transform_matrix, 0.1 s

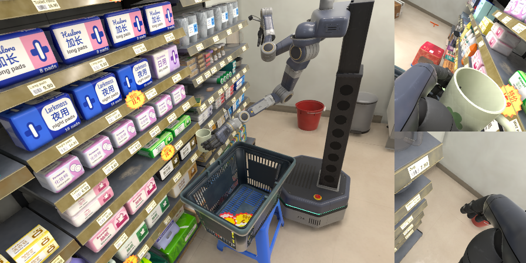R 478 -345 1095, 18 15 -97, 19 -98 -11, 96, tips 15 -12 123, 21 106 124, 4 106 125, -13 107 122, -28 104 102. L 476 559 819, 84 36 -40, 37 -93 -5, 71, tips 16 -6 125, 21 -91 126, 4 -91 125, -13 -88 122, -27 -87 110. Camera -108 1431 1508, 50 -70 -51, -85 -51 -14
right matrix: 0.966 0.188 0.176 0.478 0.163 -0.976 0.146 -0.345 0.199 -0.112 -0.974 1.095; gripper: 0.096; thumb: 0.015 -0.012 0.123; index: 0.021 0.106 0.124; middle: 0.004 0.106 0.125; ring: -0.013 0.107 0.122; little: -0.028 0.104 0.102
left matrix: 0.394 0.367 0.843 0.476 0.103 -0.929 0.356 0.559 0.913 -0.053 -0.404 0.819; gripper: 0.071; thumb: 0.016 -0.006 0.125; index: 0.021 -0.091 0.126; middle: 0.004 -0.091 0.125; ring: -0.013 -0.088 0.122; little: -0.027 -0.087 0.110

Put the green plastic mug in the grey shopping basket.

right matrix: 0.967 0.188 0.175 0.478 0.163 -0.976 0.145 -0.345 0.198 -0.112 -0.974 1.095
left matrix: 0.386 0.477 0.790 0.454 0.156 -0.877 0.454 0.581 0.909 -0.052 -0.412 0.794; gripper: 0.056; thumb: 0.016 -0.036 0.121; index: 0.020 -0.074 0.126; middle: 0.004 -0.081 0.124; ring: -0.013 -0.082 0.122; little: -0.027 -0.090 0.109
